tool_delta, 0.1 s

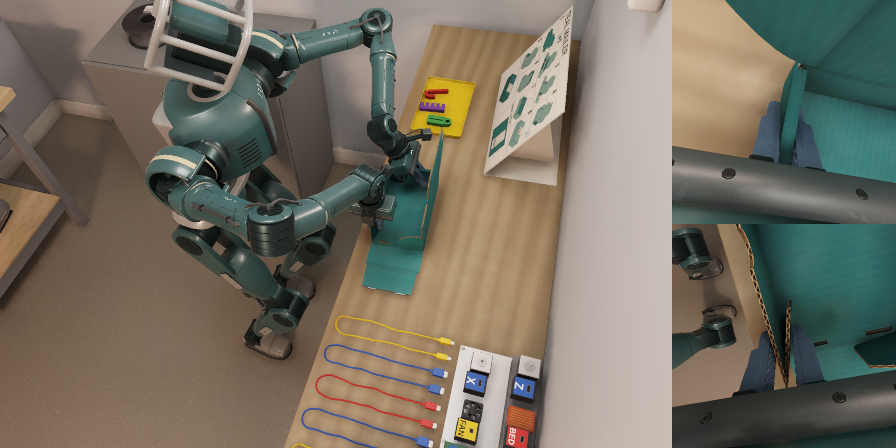R -5 1155 817, 5 99 13, 96 -1 -29, 17. L 135 1172 964, 53 83 -15, -27 0 -96, 9. Base. Camera 1198, -7 81 58, 100 9 0

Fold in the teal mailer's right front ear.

R505495501499501500488 L499499504500503500491 B500500500
